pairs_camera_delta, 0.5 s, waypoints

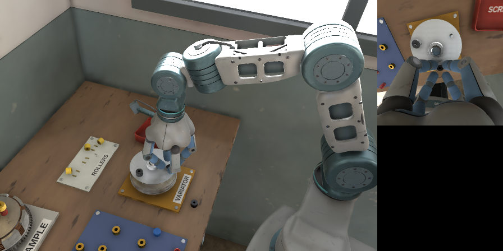R -47 91 862, -5 72 69, 96 -15 22, 20, tips 0 -20 157, 20 0 158, 0 19 157, -20 0 158. Camera 764, 5 -72 -69

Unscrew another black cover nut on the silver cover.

position x=-1 y=+11 z=+11 grip=+1 thumb thumb_x=+0 thumb_y=+0 thumb_z=+0 index index_x=+0 index_y=+0 index_z=+0 middle middle_x=+0 middle_y=+0 middle_z=+0 ring ring_x=-1 ring_y=+0 ring_z=+0
